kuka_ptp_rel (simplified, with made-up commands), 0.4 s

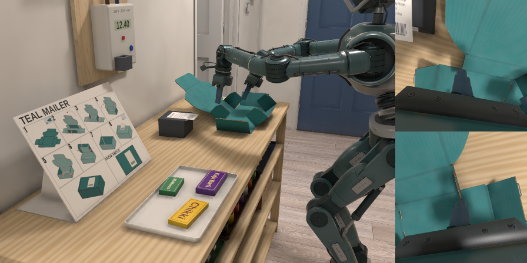R joints 78 31 -86 94 58 -78 66, 557 -115 71, 40 0 -92, -1 -100 0, 0. L joints 82 16 -77 58 73 -88 40, 619 116 107, 14 -1 -99, -1 -100 1, 0. Torso joints 337. Base. Camera 150 1693 556, 32 -89 -34, -94 -34 0

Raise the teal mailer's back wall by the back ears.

R: PTP_REL {A1 -0.06, A2 0.20, A3 -0.10, A4 0.68, A5 -0.44, A6 0.01, A7 0.32}
R: GRIP(0.5)
L: PTP_REL {A1 -1.52, A2 0.55, A3 -0.23, A4 1.22, A5 -0.74, A6 1.03, A7 0.73}
L: GRIP(0.5)
